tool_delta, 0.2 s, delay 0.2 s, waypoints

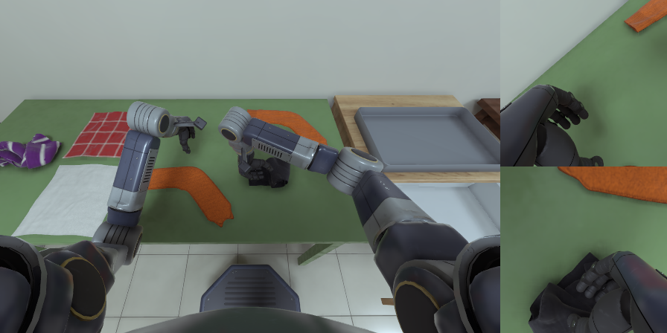R 51 564 354, 76 64 11, -63 77 -9, 30, tips 15 24 124, 21 69 125, 4 69 125, -13 68 121, -28 70 109. L -208 507 439, 0 100 -1, 0 -1 -100, 53, tips 15 -13 125, 21 -81 126, 4 -81 125, -13 -81 122, -27 -83 109. Base. Head 0 56. Camera 1410, 0 83 56, 100 0 0

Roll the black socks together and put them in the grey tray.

R499492488478500500499t500501500i500499500m500500500r500501500l500500500 L500500500500500500501t500500500i500500500m500500500r500500500l500500500 B500500500
